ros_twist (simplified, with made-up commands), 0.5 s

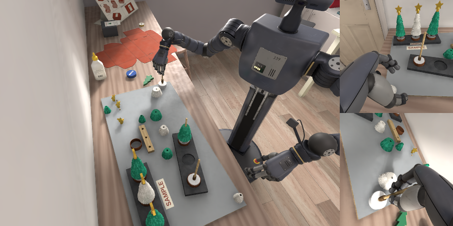R 278 -508 119, 3 -1 -100, 94 33 3, 0, tips 15 36 124, 24 53 125, 6 49 124, -10 41 63, -22 40 58. L 518 191 199, -1 -50 -87, -100 9 -4, 56, tips 15 -11 124, 24 -82 126, 7 -82 126, -10 -40 65, -21 -39 60. Base. Camera 986 184 883, -49 -43 -75, -67 74 1

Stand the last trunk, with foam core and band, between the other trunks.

right_twist: {linear: {x: 0.000, y: -0.001, z: -0.017}, angular: {x: 0.00, y: 0.00, z: 0.00}}
right_gripper: {position: 0.000}
right_thumb: {thumb_x: 0.000, thumb_y: 0.000, thumb_z: 0.000}
right_index: {index_x: 0.000, index_y: 0.000, index_z: 0.000}
right_middle: {middle_x: 0.000, middle_y: 0.000, middle_z: 0.000}
right_ring: {ring_x: 0.000, ring_y: 0.000, ring_z: 0.000}
right_little: {little_x: 0.000, little_y: 0.000, little_z: 0.000}
left_twist: {linear: {x: 0.000, y: 0.000, z: 0.000}, angular: {x: 0.00, y: 0.00, z: 0.00}}
left_gripper: {position: 0.056}
left_thumb: {thumb_x: 0.000, thumb_y: 0.000, thumb_z: 0.000}
left_index: {index_x: 0.000, index_y: 0.000, index_z: 0.000}
left_middle: {middle_x: 0.000, middle_y: 0.000, middle_z: 0.000}
left_ring: {ring_x: 0.000, ring_y: 0.000, ring_z: 0.000}
left_little: {little_x: 0.000, little_y: 0.000, little_z: 0.000}
cmd_vel: {linear: {x: 0.000, y: 0.000}, angular: {z: 0.000}}
